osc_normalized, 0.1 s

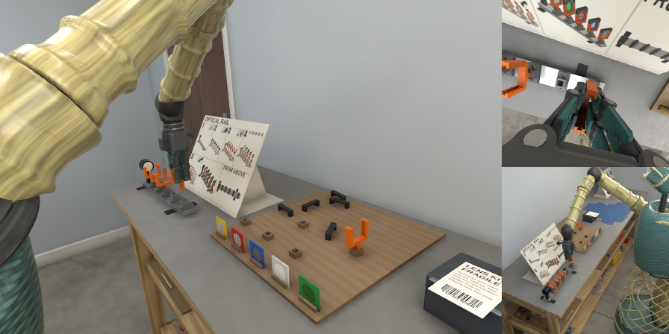R 685 78 980, -1 1 -100, -40 -91 0, 13. Base. Camera -7 -617 1284, 81 50 -30, 50 -86 -8

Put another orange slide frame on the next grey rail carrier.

[0.026, 0.089, -0.008, 0.000, 0.000, 0.000, 1.00, 0.000, 0.000, 0.000]
